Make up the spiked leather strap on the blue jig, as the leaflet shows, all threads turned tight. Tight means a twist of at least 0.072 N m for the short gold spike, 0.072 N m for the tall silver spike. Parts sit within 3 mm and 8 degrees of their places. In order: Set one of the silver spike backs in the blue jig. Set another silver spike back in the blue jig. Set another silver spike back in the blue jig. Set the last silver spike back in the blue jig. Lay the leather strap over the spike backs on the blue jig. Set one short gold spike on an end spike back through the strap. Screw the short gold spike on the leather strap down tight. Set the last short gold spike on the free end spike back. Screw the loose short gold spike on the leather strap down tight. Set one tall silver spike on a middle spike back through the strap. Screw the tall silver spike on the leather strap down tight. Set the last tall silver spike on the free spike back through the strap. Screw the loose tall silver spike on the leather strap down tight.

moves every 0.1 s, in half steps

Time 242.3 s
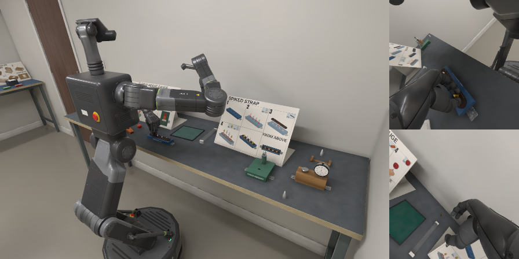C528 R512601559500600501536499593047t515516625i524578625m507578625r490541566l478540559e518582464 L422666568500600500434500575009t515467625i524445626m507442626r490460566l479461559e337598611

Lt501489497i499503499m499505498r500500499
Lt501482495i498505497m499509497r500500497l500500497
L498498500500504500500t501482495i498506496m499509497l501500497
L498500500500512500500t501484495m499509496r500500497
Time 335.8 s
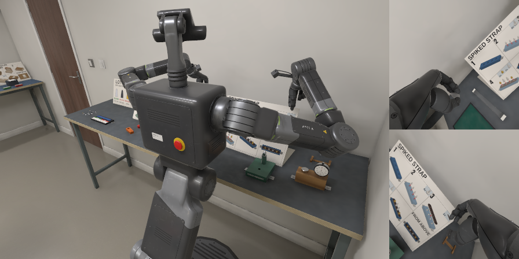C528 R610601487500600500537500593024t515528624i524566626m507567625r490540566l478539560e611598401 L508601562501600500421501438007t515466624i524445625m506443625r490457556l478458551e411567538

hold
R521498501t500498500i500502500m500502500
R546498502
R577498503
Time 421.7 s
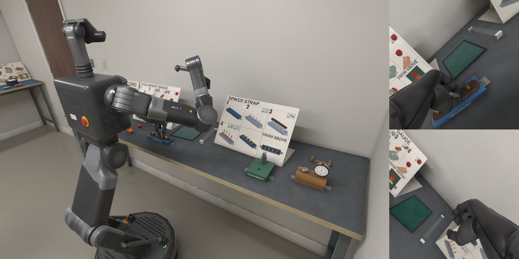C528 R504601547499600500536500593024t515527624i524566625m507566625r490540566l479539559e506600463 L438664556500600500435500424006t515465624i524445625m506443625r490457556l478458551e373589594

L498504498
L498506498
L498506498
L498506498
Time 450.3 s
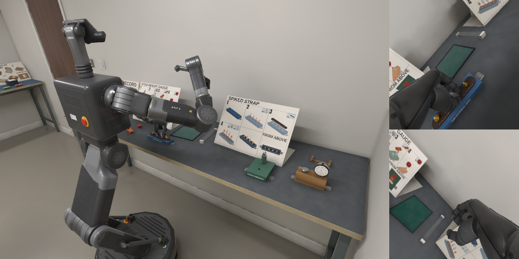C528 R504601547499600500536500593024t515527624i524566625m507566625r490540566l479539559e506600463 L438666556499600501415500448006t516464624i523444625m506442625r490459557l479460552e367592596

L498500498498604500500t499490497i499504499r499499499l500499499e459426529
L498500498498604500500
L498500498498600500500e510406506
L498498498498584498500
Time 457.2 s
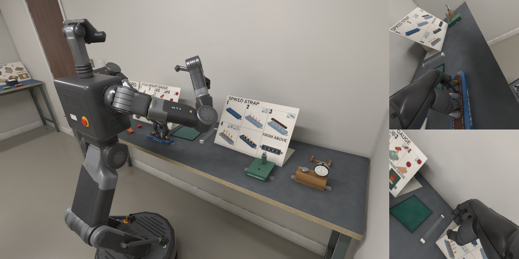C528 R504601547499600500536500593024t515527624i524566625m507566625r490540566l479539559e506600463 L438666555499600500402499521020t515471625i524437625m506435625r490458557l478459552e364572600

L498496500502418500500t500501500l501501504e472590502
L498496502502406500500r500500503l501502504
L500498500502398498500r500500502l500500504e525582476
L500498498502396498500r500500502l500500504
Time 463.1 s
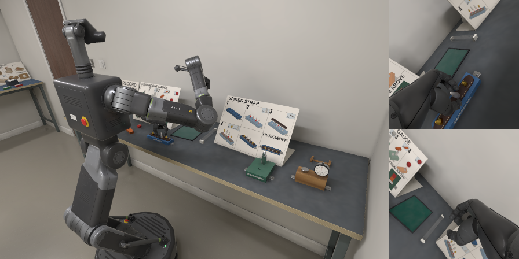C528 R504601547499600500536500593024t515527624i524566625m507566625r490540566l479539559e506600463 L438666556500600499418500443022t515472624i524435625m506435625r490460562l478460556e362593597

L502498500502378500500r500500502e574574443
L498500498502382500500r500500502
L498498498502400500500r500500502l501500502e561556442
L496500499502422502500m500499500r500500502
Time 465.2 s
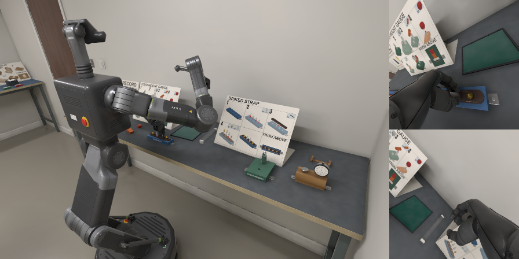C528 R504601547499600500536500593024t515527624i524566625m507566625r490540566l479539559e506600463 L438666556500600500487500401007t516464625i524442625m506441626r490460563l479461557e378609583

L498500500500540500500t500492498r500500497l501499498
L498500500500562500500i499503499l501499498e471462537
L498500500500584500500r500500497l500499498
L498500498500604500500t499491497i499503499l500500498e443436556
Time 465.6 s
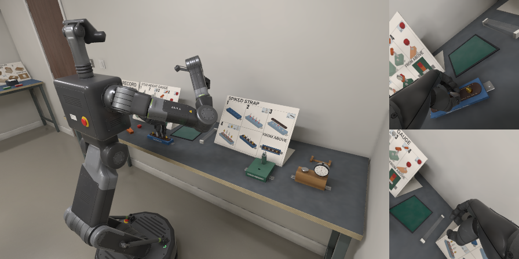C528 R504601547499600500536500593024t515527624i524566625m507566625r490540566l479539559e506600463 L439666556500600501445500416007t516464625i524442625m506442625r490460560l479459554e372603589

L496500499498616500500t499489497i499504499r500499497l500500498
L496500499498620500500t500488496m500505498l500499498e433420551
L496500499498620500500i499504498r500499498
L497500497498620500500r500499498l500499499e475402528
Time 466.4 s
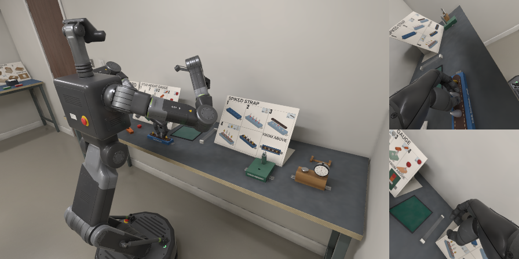C528 R504601547499600500536500593024t515527624i524566625m507566625r490540566l479539559e506599462 L438667556499600501406499534006t515464625i524443625m506442625r490458556l478458551e365569599

Lt500491497i499503499r499499499l500500499
Lt500489496
Li499504499
Lt500492497i500503499m500504498
Lt500497500i500501500m500501500
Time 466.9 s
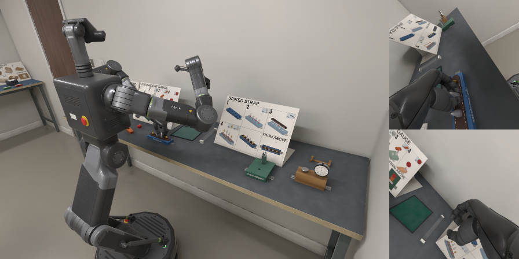C528 R504601547499600500536500593024t515527624i524566625m507566625r490540566l479539559e506599462 L438667556499600501407499536006t515464624i523443625m506442625r489457555l478458551e367567598

L498498498500498498500t500501500i500499500m500499500
L498498498t500501500i500498500
L498498498498496500500t500501500i500498500m500498500
L498496498498486500500t500502500i500497500m500497500
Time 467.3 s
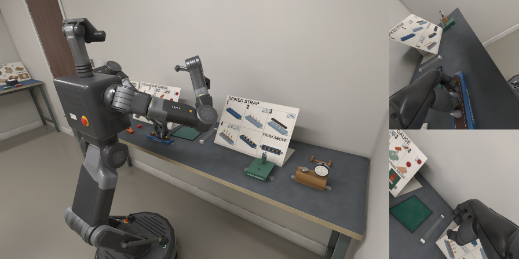C528 R504601547499600500536500593024t515527624i524566625m507566625r490540566l479539559e506599462 L438667556500600500406500535011t515466625i524441625m506440626r489457555l478458551e366568599

L498496498500472500500t500507500i500494500m500494500r500501502l500500501
L498498498500450500500t500507499r500501504l500501503
L498498500502428500500t500504500l501503504e464592504
L498498502502406500500t500501500r500501506l501501504
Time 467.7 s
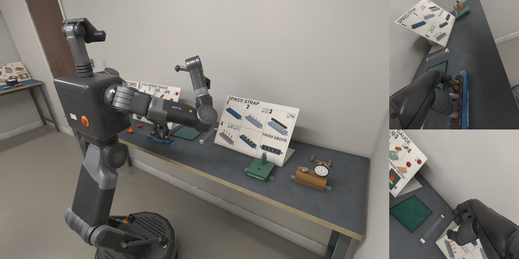C528 R504601547499600500536500593024t515527624i524566625m507566625r490540566l479539559e506600462 L438666555499600500400499505023t515473625i524435625m506435626r490458559l478460553e359581600

L500496502502390498500t500499500e516592478
L500496500502382498500r500500504l501500502
L500496498502380498500r500500502l500500502e563578453
L500498498502380500500r500500502
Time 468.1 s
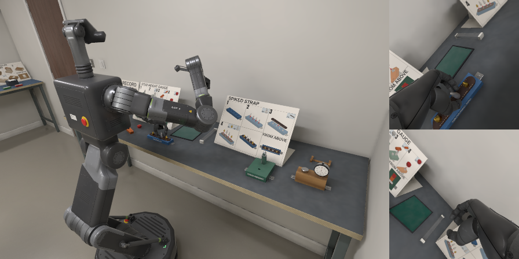C528 R504601547499600500536500593024t515527624i524566625m507566625r490540566l479539559e506600463 L438666556500600499424500435022t515472625i524435625m506434626r490459564l478460557e365598595

L500498500502382500500l500500502e574566437
L498500498502400502500r500500502
L498498498502424502500
L498498498500456502500l501500501
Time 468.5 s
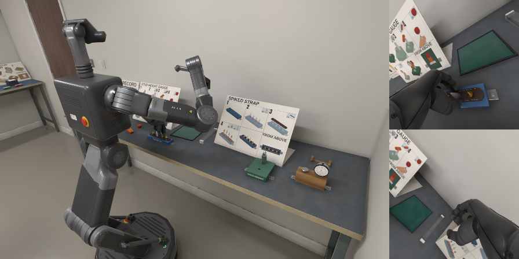C528 R504601547499600500536500593024t515527624i524566625m507566625r490540566l479539559e506600463 L438666556500600500482500402022t515472625i524435625m506434626r490459566l478460559e376609584

L498498498500482500500
Ll501501501
hold
hold
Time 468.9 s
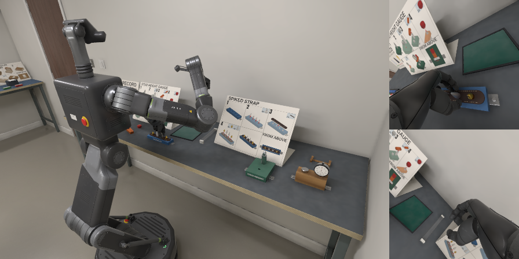C528 R504601547499600500536500593024t515527624i524566625m507566625r490540566l479539559e506600463 L438666556500600500490500401022t515472625i524435625m506434626r490459566l479461560e377611582

Lt500494500i500503501m500506500
hold
Lt500494500i500504500m500506500
Lt500495500i500506500m500506500
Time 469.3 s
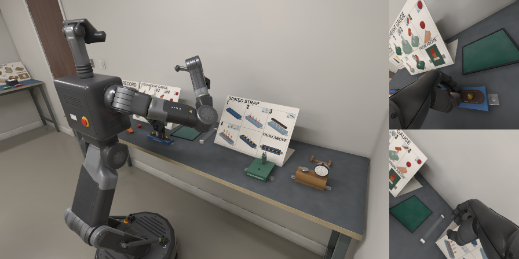C528 R504601547499600500536500593024t515527624i524566625m507566625r490540566l479539559e506600463 L439666556500600500489500401012t515466625i524439626m506440626r490459566l479461560e377611582

Lt500495500i500506500m500506500
Lt500500499i500506500m500501499
Lt500497499i500503499m500502498
Lt501492498i499503499m500505498r500500499l500500499
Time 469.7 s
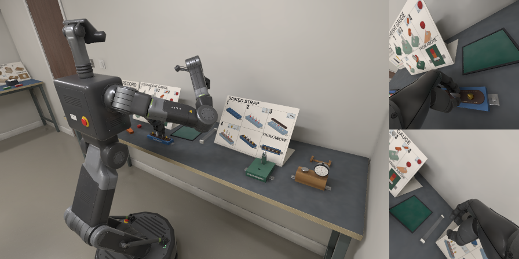C528 R504601547499600500536500593024t515527624i524566625m507566625r490540566l479539559e506600463 L439666556500600500489500401009t515466625i524443626m506442626r490459566l479461560e377611582

Lt501488497i499504499m500507498r500500497l500500497
Lt501490497i499503499m500506498
L498498500500506500500r500500497l501500497
L498500500500520500500r500500497l501499497
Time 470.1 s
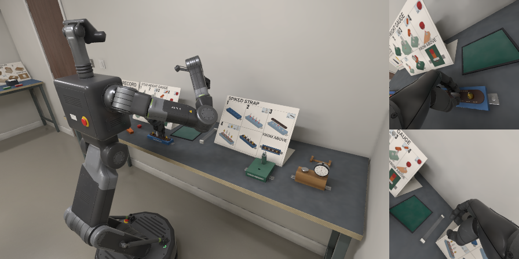C528 R504601547499600500536500593024t515527624i524566625m507566625r490540566l479539559e506600463 L439666556500600500487500401007t515465625i524443626m507442626r490459563l479461556e377610583

L498500500500540500500e483474526
L498500500500562500500r500500497l500499498
L498500500500584500500
L496502499500602500500t500490497i499504498r500499497l500499498e443440556
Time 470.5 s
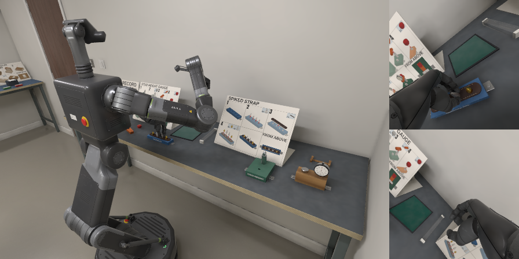C528 R504601547499600500536500593024t515527624i524566625m507566625r490540566l479539559e506600463 L439666556499600500445500417007t516465625i524443626m507443626r490459560l479460554e372604589

L496500499500614500500i499505498
L496500499498620500500t500488496m499506497r500499498l500499498e437422549
L498500498498622500500m499506498r500499498e445416541
L495500497498622500500l500499499e475400528
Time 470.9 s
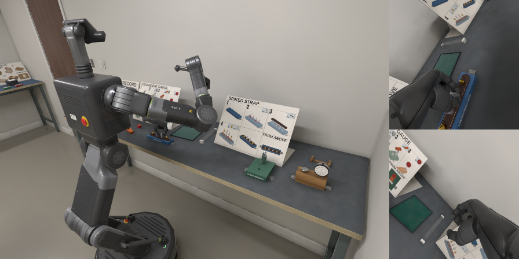C528 R504601547499600500536500593024t515527624i524566625m507566625r490540566l479539559e506600463 L438666556499600501402499482006t516464624i524443625m506443626r490458557l478459551e360589598

L495500497498608498500
L497500497496588499500
L500498498498560498500
hold
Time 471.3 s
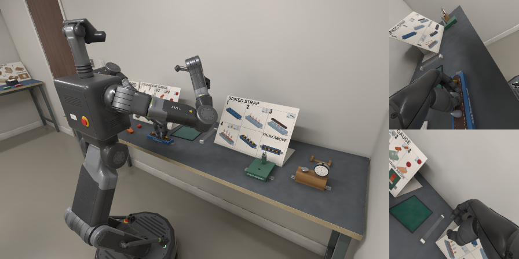C528 R504601547499600500536500593024t515527624i524566625m507566625r490540566l479539559e506600463 L438666556500600501406499534006t516464624i524443625m506443626r490458557l478458551e364571599

L498500498500508500500t499489497r500499499
L498500498498502500500
hold
hold
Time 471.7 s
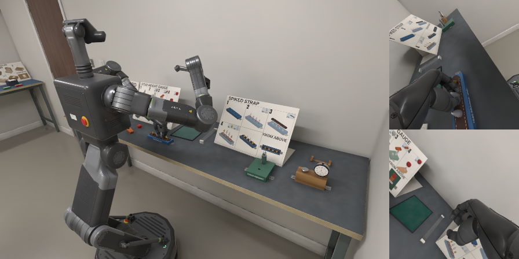C528 R504601547499600500536500593024t515527624i524566625m507566625r490540566l479539559e506600463 L438666556499600500407499536006t515464625i524443625m506443626r490457556l478458551e366568599

hold
L498500498500498500500t499491497i499504499m500504498
Lt500497499i500501499m500501499
L498500498500496500500t500501500i500499500m500499500
L498500498500496500500t500501500i500498500m500499500
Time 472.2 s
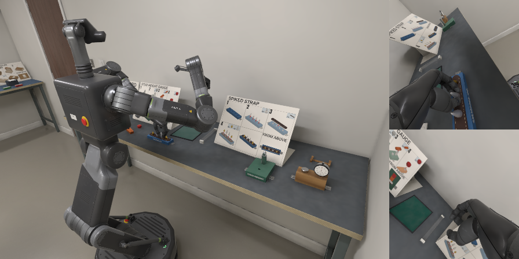C528 R504601547499600500536500593024t515527624i524566625m507566625r490540566l479539559e506600463 L438667556499600500406499535009t515466625i524442625m506442626r490457556l478458551e365569599

L497498497500486500500t500502500i500498500m500498500e487520505
L497496497500474500500t500502500i500497500m500497500
L500496498500450500500t500505500i500495500m500493500r500501501l500501501
L498496502502428500500t500505499i500494500m500493499r500500503l500500503e462596502
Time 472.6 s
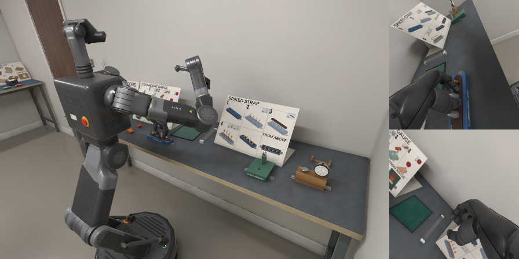C528 R504601547499600500536500593024t515527624i524566625m507566625r490540566l479539559e506600463 L438666555499600500401499513017t515470625i524438625m506437626r490458557l478459552e361576600

L498498502502404498500t500504500m500496500r500501504l500501504e481604490
L498496502502390498500t500501500r500502507l501503504
L500496500502380498500l501502505e543588464
L502498500502378500500r500501504
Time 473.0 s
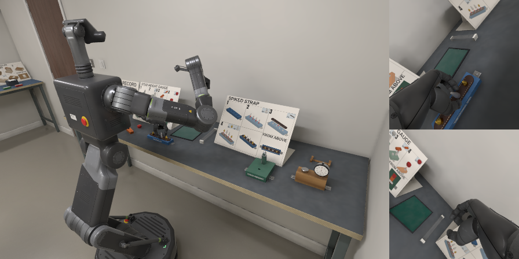C528 R504601547499600500536500593024t515527624i524566625m507566625r490540566l479539559e506600463 L438666556500600499418499443022t515472625i524435625m506434626r490460564l479461557e361595597

L502498498502380500500r500500502l500500502e575572443
L500498498502384500500r500500502l500500501
L498498498502400500500l500500501
L496500499502422502500e544544449
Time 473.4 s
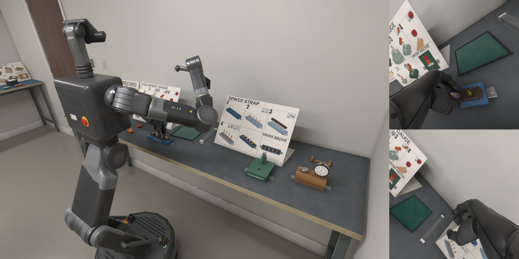C528 R504601547499600500536500593024t515527624i524566625m507566625r490540566l479539559e506600463 L439666556501600499477500403022t515472625i524435625m506434626r490460566l478461559e374609586

L496498501502456502500
hold
hold
L498498498500500500500
hold
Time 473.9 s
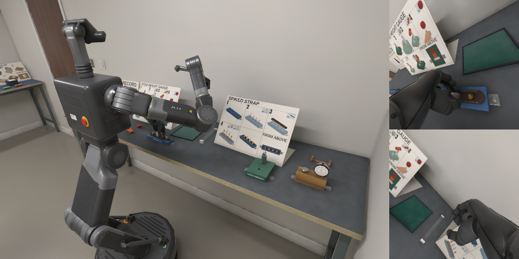C528 R504601547499600500536500593024t515527624i524566625m507566625r490540566l479539559e506600463 L438666556500600500490500401022t515472625i524435625m506434626r490460566l478461559e377611582

Lt500495500i500505500m501506499
hold
Lt500495500i500505500m500506500
Lt500495500i500505500m500505500
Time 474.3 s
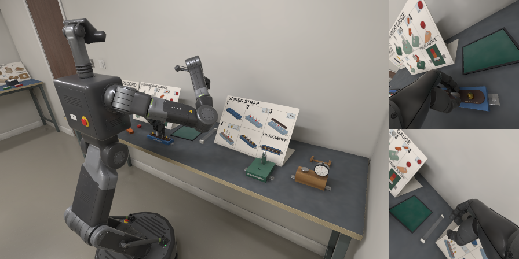C528 R504601547499600500536500593024t515527624i524566625m507566625r490540566l479539559e506600463 L438666556500600500490500401011t515466625i524440625m506440626r490460566l478461559e377611582

Lt500495500i500505500m500505500
Lt500499500i500505500m500500499
Lt500497499i499501500m500502499
Lt500492497i499502498m499504498r500500498l500500499
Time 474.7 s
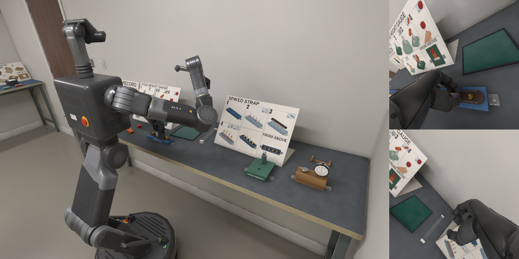C528 R504601547499600500536500593024t515527624i524566625m507566625r490540566l479539559e506600463 L438666556500600500490500401009t515466625i524442626m507441625r490460566l478461559e377611582

Lt500491497i499503498r500500497l501500497
hold
L498500500500508500500r500500497l501499497
L498500500500520500500r500500497
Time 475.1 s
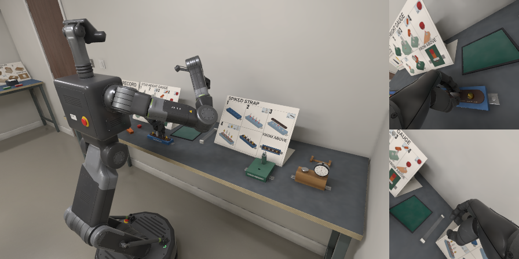C528 R504601547499600500536500593024t515527624i524566625m507566625r490540566l479539559e506600463 L438666556500600500486500401007t515464624i524442625m506442625r490460562l479460556e377611582

L498500500500540500500l500500498
L498500500500562500500m500505498r500500497l500500498e471464537
L496502501500584500500i499504499l500500498
L496502501500602500500t500491497r500499497l500499498e443438558
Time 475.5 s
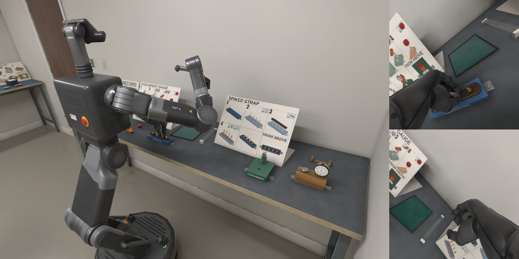C528 R504601547499600500536500593024t515527624i524566625m507566625r490540566l479539559e506600463 L438666556499600501445500417007t515464624i524443625m506443625r491460559l479460553e371605589

L496502499498614500500t500490497i499504499l500499498
L498500498498618500500e435422551
L498500498498622500500r499499499l500499499
L495500497498622500500r499499499l500499499e472400531
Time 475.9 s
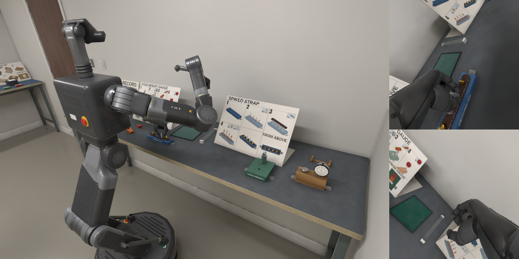C528 R504601547499600500536500593024t515527624i524566625m507566625r490540566l479539559e506600463 L438666556499600501402499481006t515464624i524443625m506443625r490458557l478459552e360591598

L495500497498612498500
L497500497498592498500e539388500
L500500498498560498500r500499499
L500500498498528500500
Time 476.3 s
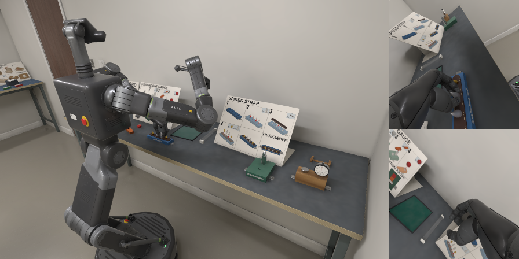C528 R504601547499600500536500593024t515527624i524566625m507566625r490540566l479539559e506600463 L438666556500600501406500535006t515464624i524443625m506443625r490458556l478458551e364571599

L498500498
L498500498
hold
hold
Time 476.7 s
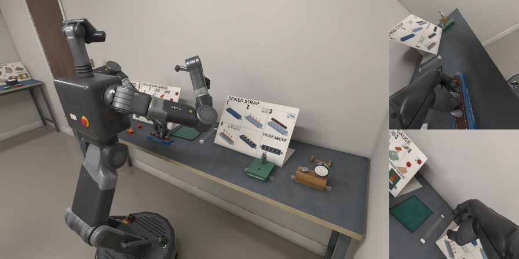C528 R504601547499600500536500593024t515527624i524566625m507566625r490540566l479539559e506600463 L438666556500600500407499536006t515464624i524443625m506443625r490457556l478458551e366568599

Lt499492498i499503499m500503499
L498500498500498500500t500497500i500501500m500501500
Lt500501500i500499500m500499500
L498500498500496500500t500501500i500499500
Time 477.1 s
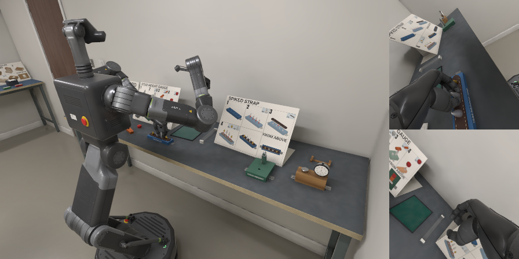C528 R504601547499600500536500593024t515527624i524566625m507566625r490540566l479539559e506600463 L438666556500600500406499535009t515466625i524442625m506442625r490457556l478458551e365569599

L499500496500486500500t500502500i500498500m500498500
L499498496500472500500t500502500i500497500m500497500
L498496498500450500500t500505499i500494500m500494500r500501501l500501501
L498496500500428500500t500505499m500494500r500503503l500500503e462592502
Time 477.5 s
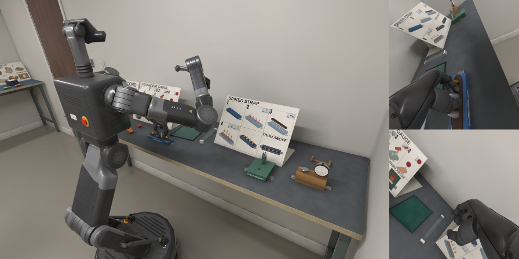C528 R504601547499600500536500593024t515527624i524566625m507566625r490540566l479539559e506600463 L438666555499600500401499512017t515470624i524437625m506437625r490458557l478459551e360577600

L498496502502406498500t500503500i500496500r500502506l501502505
L500496502502390498500l500501503e513594477
L500496500502380498500m501500500r500500503l501502504
L502498500502378500500r500500502l501501504e567578451
